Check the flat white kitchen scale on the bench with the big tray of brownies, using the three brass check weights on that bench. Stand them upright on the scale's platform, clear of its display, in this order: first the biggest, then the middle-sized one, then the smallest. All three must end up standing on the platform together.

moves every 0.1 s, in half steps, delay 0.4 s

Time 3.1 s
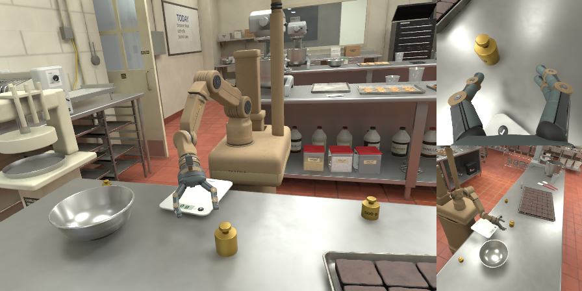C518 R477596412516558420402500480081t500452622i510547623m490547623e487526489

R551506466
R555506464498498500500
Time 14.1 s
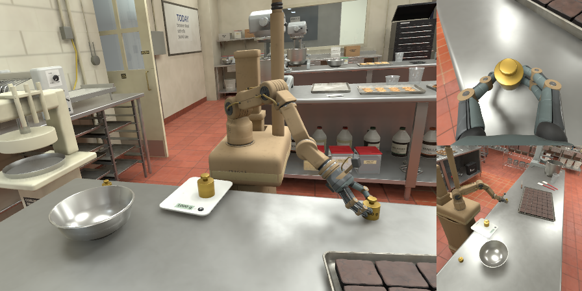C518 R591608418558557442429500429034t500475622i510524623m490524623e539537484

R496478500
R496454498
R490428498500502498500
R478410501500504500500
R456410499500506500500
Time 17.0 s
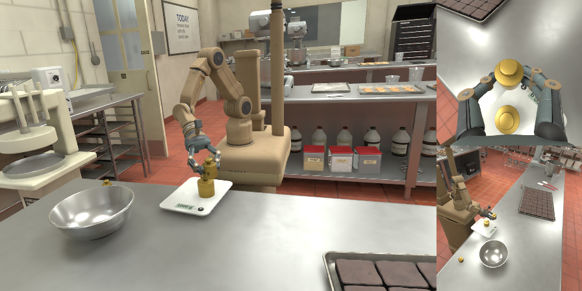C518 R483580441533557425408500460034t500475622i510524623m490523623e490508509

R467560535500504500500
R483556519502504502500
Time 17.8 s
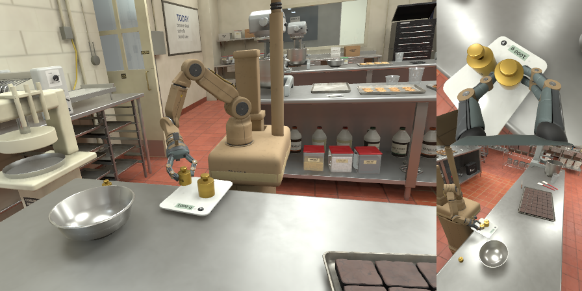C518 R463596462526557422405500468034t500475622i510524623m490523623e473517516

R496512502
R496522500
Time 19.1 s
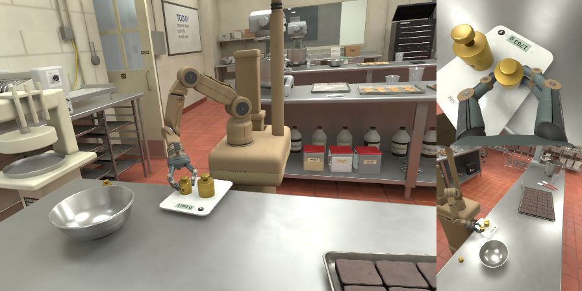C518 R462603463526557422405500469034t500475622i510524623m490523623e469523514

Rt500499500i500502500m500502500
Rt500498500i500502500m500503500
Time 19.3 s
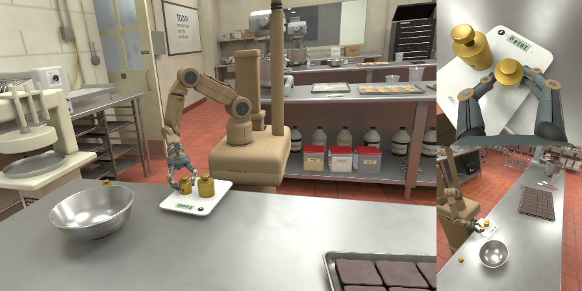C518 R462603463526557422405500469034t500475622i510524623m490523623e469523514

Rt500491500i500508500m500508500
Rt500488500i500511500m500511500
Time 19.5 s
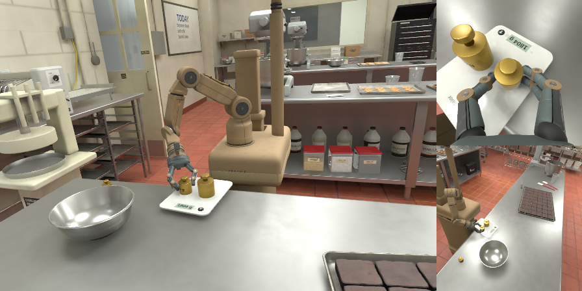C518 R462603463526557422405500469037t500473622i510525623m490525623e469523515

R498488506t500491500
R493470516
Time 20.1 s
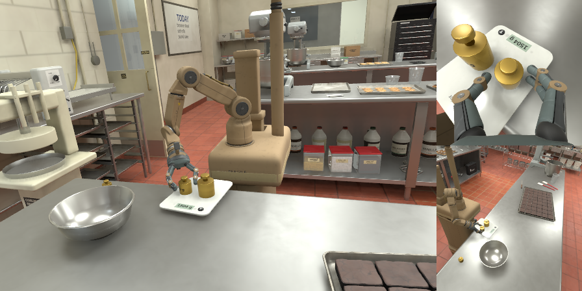C518 R462602463526557422405500468058t500463622i510535623m490535623e469522515

R419496527500536500500
R425500522500538500500
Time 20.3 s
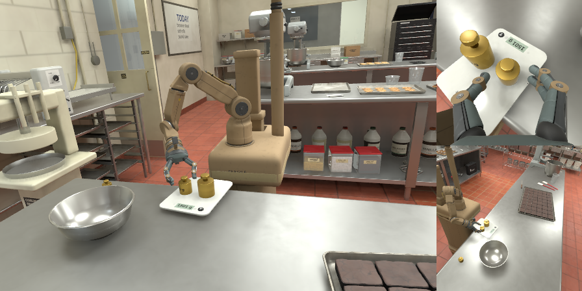C518 R459598466525557422405500470061t500462622i510537623m490537623e471519518

R429502522500538500500
R431502522502538502500
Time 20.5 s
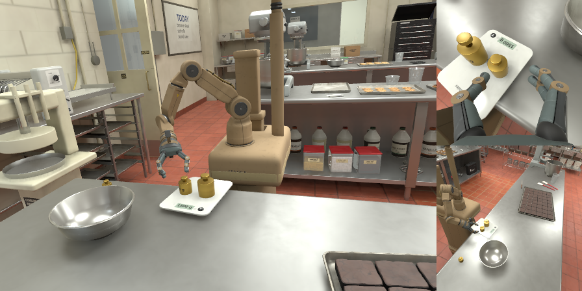C518 R452594471519557420403500477061t500462622i510537623m490537623e471518522

R435502522502538502500
R437502524500538500500
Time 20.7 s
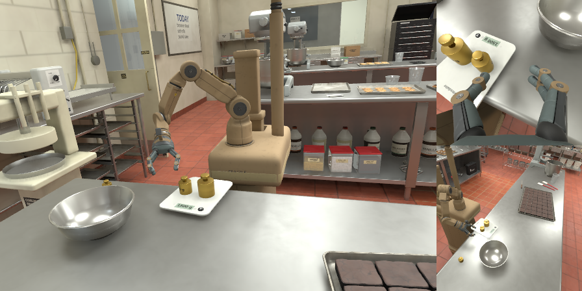C518 R443593474509557418401501490061t500462622i510538623m490537623e470518524

R437502526500538500500
R437502528502538500500
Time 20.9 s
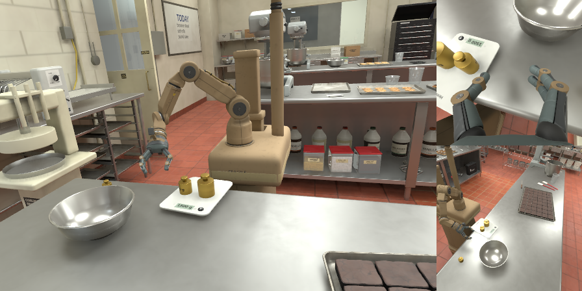C518 R435593477497557418400501504061t500462622i510538623m490537623e469519526

R435504528502538500500
R431506526502538502500
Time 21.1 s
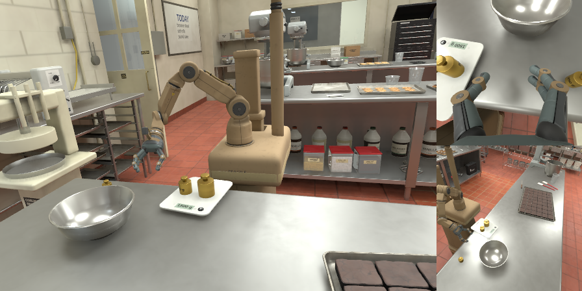C518 R427593479486557419402500518061t500462622i510538623m490537623e469519527

R431512522500536502500
R432520514500532500500
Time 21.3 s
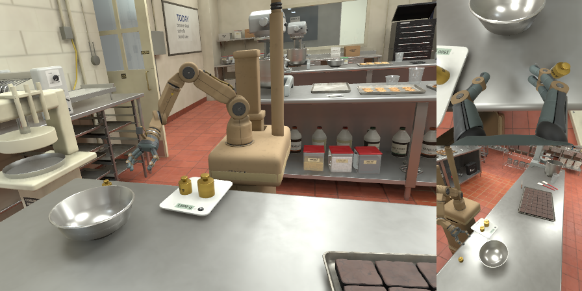C518 R420593483475557422405501532061t500462622i510538623m490537623e468520528

R444526504502524500500
R460526493502518500500
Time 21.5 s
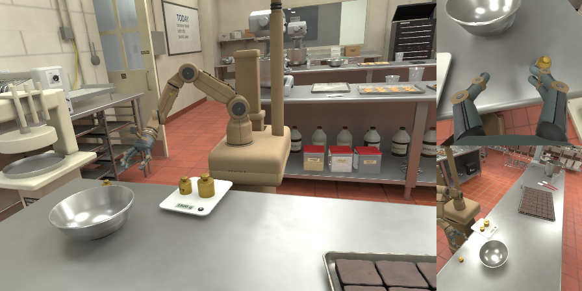C518 R413593486464558427411501545061t500462622i510538623m490537623e468520529

R478518493
R492508494500504500500
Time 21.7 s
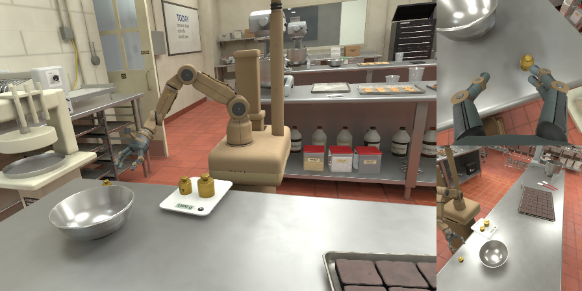C518 R405594489454557432417501556061t500462622i510538623m490537623e466522529

hold
hold
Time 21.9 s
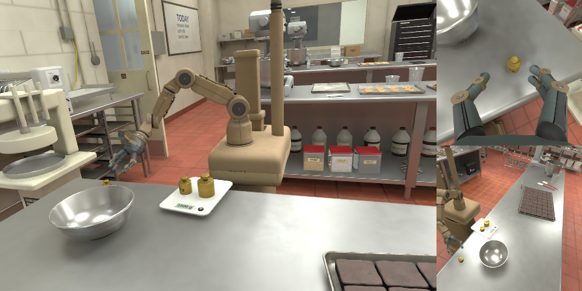C518 R398597490448558437423501564061t500462622i510538623m490537623e464525528

R487524482502502502500t500501500i500499500m500499500
R475546467t500507500i500493500m500493500
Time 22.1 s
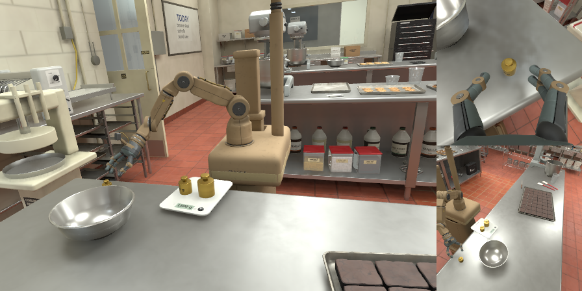C518 R395599489446558439425501567061t500462622i510538623m490537623e463528527

R475546467t500512500i500488500m500488500
R479536477t500512500i500488500m500488500
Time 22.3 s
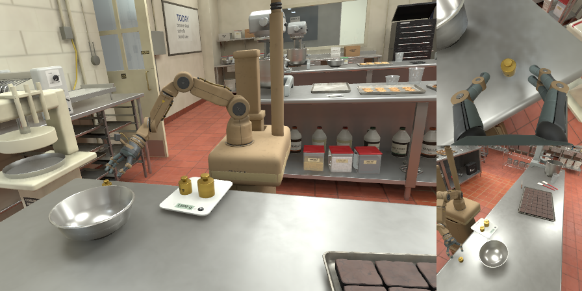C518 R395599489446558439426501567061t500462622i510538623m490537623e463528526

R490520486t500512500i500488500m500488500
Rt500512500i500488500m500488500
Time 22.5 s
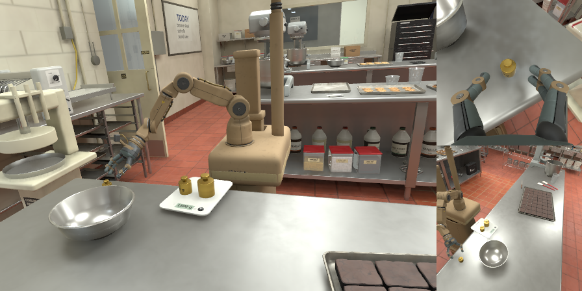C518 R394601488445558440426500568061t500462622i510538623m490537623e462530525

Rt500504500i500497500m500497500
Rt500507498i500495499m500495499
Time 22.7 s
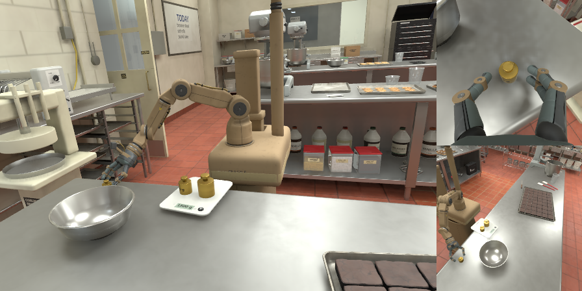C518 R391607484445558440426500568051t500467622i510532623m490532623e459535523

Rt500516494i500488496m500488496
Rt500525488i500481492m500480492
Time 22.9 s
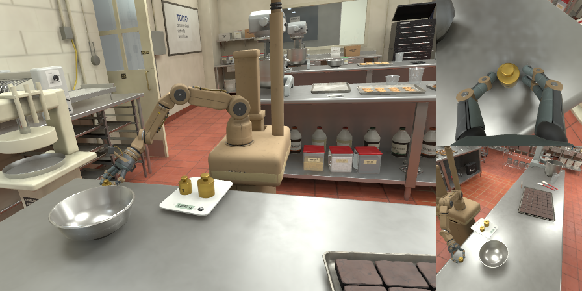C518 R390609482445558440426500568037t500474622i510526623m490525623e458538522

Ri500481492
Rt500526488i500479492m500479492
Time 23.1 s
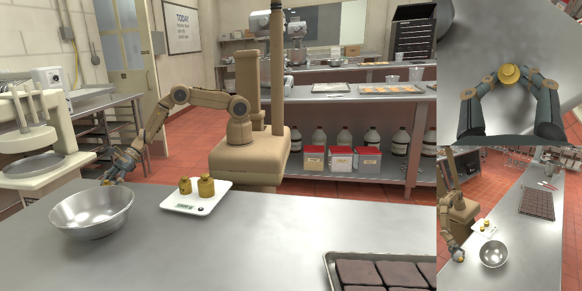C518 R390609482445558440426500568029t500478623i510521624m490521624e458538522

hold
hold
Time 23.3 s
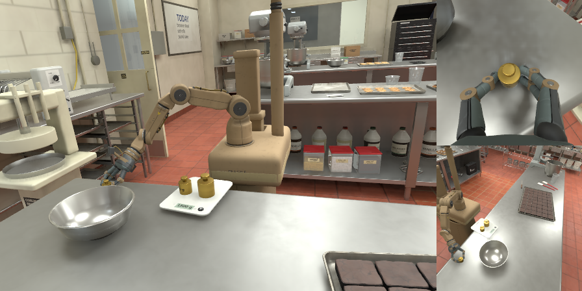C518 R390609482445558440426500568028t500479622i510521623m490521623e458538522

R500478500
R504456500498496500500
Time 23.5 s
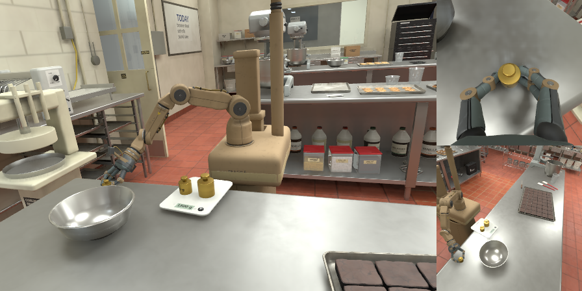C518 R390609482445558440426500568026t500480621i510520623m490520623e458538522

R524444497498488500500
R548442494500480500500
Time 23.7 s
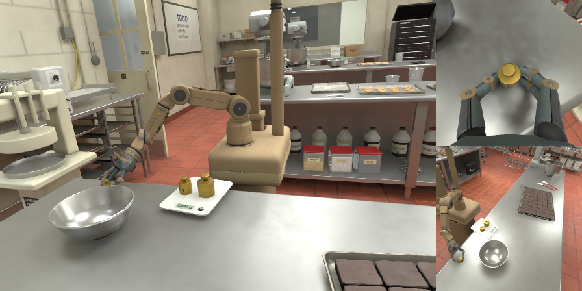C518 R390609482445558440426500568026t500480621i510520623m490520623e458538522

R574458492500472500500
R590480487500466500500
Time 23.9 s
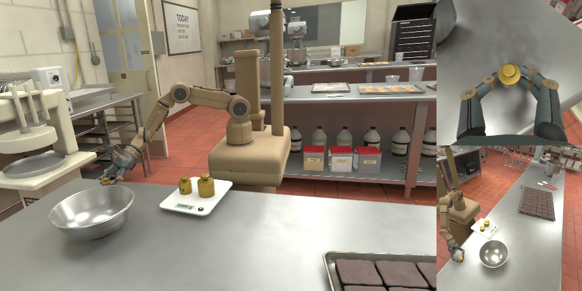C518 R390606482445558440426500567026t500480621i510520623m490520623e459537522

R594492487500464500500
R590496489500464500500
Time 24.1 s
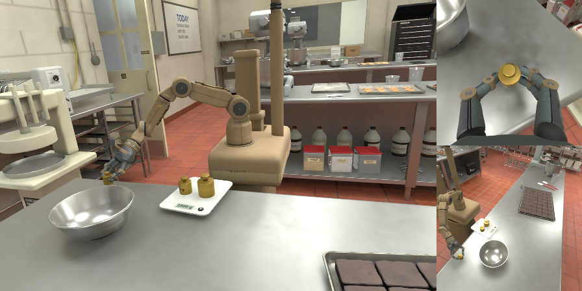C518 R393600482448557436422500563026t500480621i510520623m490520623e461532523

R586498489500464498500
R584500489500464498500
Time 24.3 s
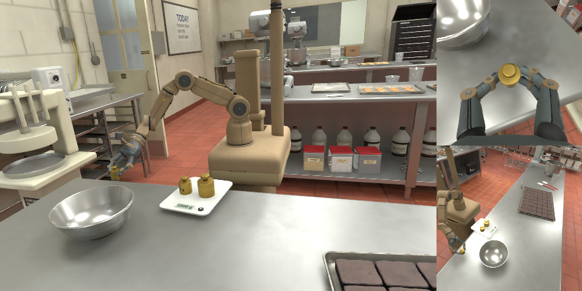C518 R403596481456557431416500554026t500480621i510520623m490520623e464526524

R584500491500464500500
R582500491500462500500
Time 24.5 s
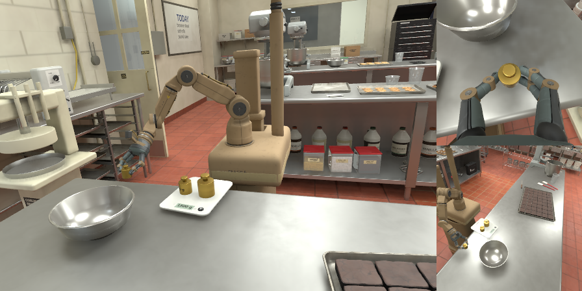C518 R413595480465557426409499542026t500480621i510520623m490520623e466522525

R582500491500462498500
R584500491500462498500
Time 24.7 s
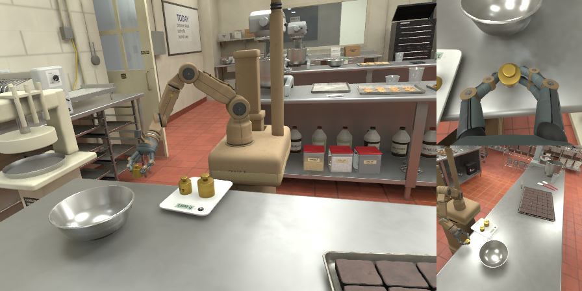C518 R423595478475558422405500530026t500480621i510520623m490520623e468520526

R586498491500464500500
R588498491500464500500
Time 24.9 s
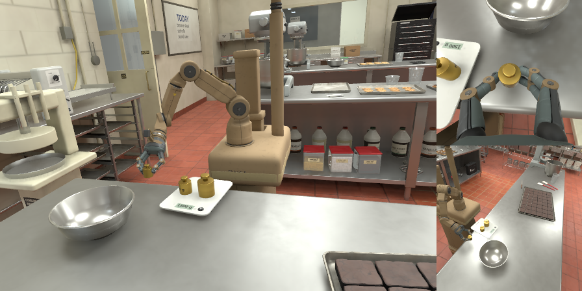C518 R432595478486558420401499517026t500480621i510520623m490520623e470518526

R592500493500464498500
R592500493500464498500
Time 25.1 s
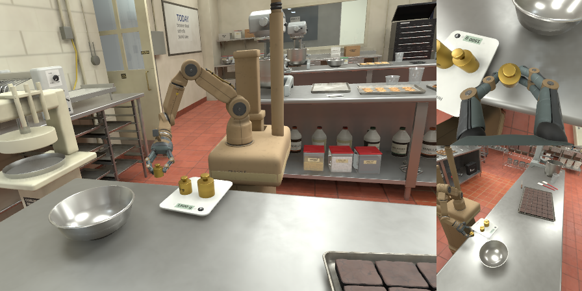C518 R441595477497558419400500503026t500480621i510520623m490520623e471517526

R584502493500470498500
R574506494498476498500
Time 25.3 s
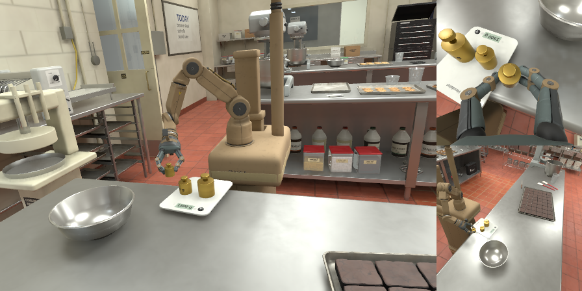C518 R451595476508558419400499490026t500480621i510520623m490520623e472516525

R556512494498482500500
R536516497500488500500
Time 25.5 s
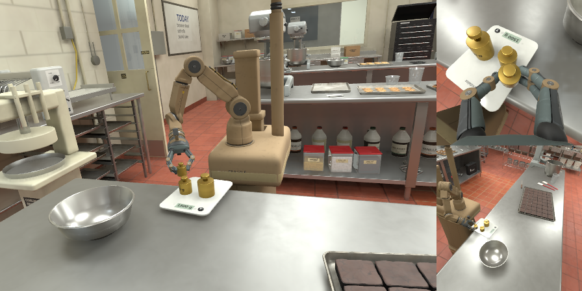C518 R462595475519558421403500477026t500480621i510520623m490520623e474514524

R518512499
hold
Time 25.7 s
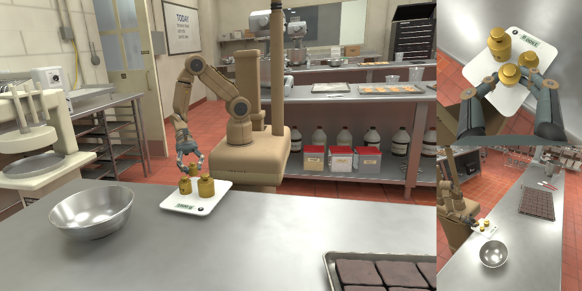C518 R471595474527558423406500467026t500480621i510520623m490520623e475513523

hold
hold
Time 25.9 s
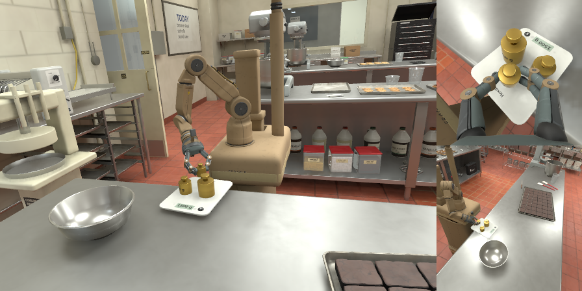C518 R476597474531558424408499462026t500480621i510520623m490520623e476513521

R498512498
R498526498500498498500
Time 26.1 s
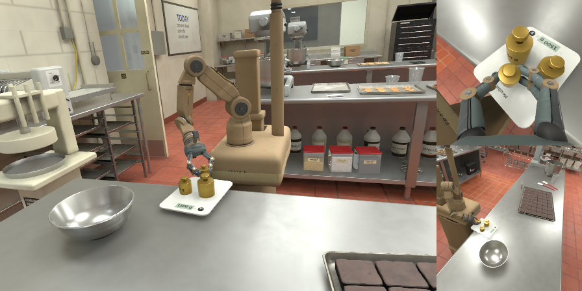C518 R478598474532558425408499460026t500480621i510520623m490520623e475514521

R498526498
R498522500
R500516500
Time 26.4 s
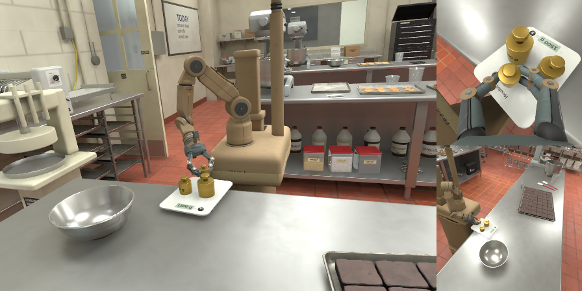C518 R478598474532558425408500460026t500480621i510520623m490520623e475514521

R500512500
hold
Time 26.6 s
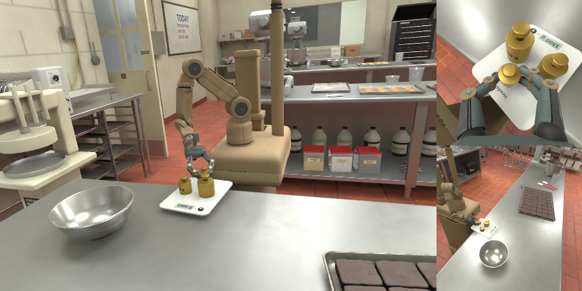C518 R478601474533557425408500460026t500480621i510520623m490520623e472517520

hold
Rt500519493i500484495m500484495
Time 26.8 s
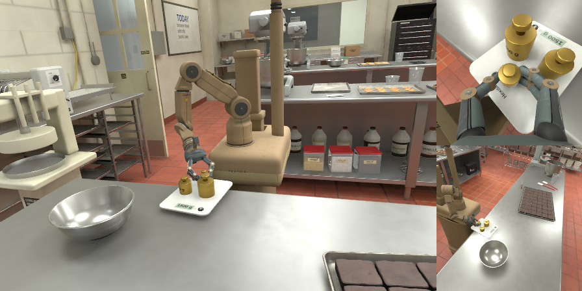C518 R478603474533557425409500459026t500480621i510520623m490520623e470519519

R498500498t500507498i500494499m500494499
Rt500499500i500501500m500501500
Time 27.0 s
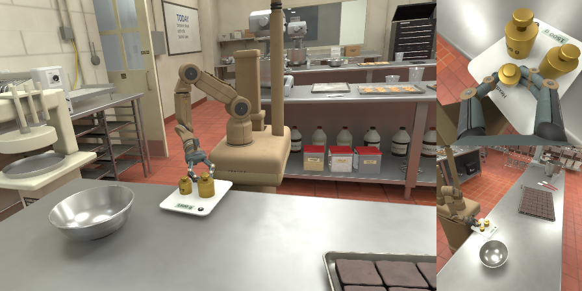C518 R478605474533557425409500459026t500480621i510520623m490520623e469520519

Rt500499500i500501500m500501500
Rt500499500i500502500m500502500
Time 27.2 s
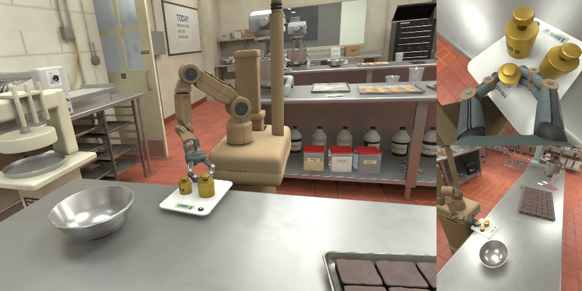C518 R478605474533557425409500459026t500480621i510520623m490520623e469520519

Rt500499500i500502500m500502500
Rt500495500i500506500m500506500
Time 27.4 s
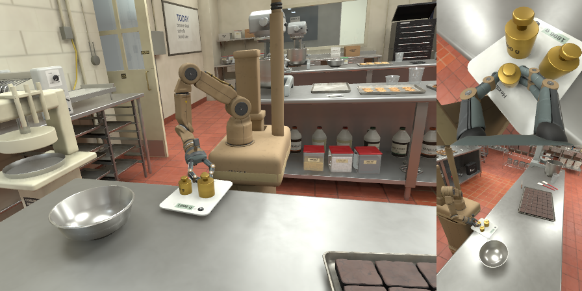C518 R478605474533557425409500459026t500480622i510521623m490520623e470520519

R498498500t500488500i500510500m500510500
R492486510
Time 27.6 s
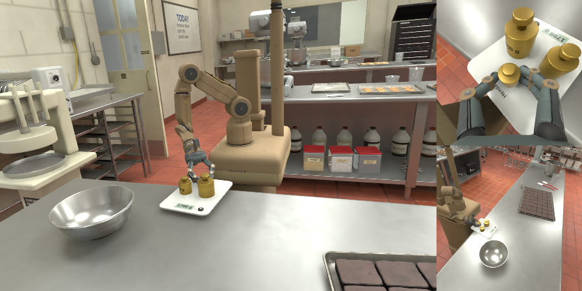C518 R478605474533557425409500460030t500478622i510522623m490522623e470520519

R489470522502500502500t500493500
R483454535
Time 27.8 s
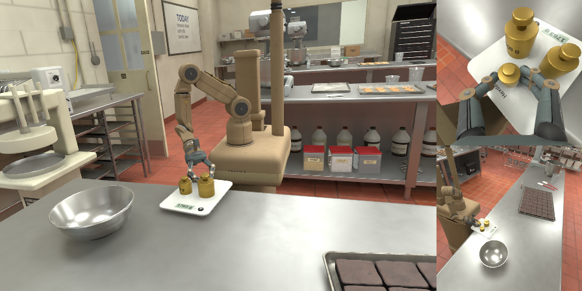C518 R478605474533557425409500460031t500477622i510523623m490523623e470520519

R479440545500500500500
R476430549
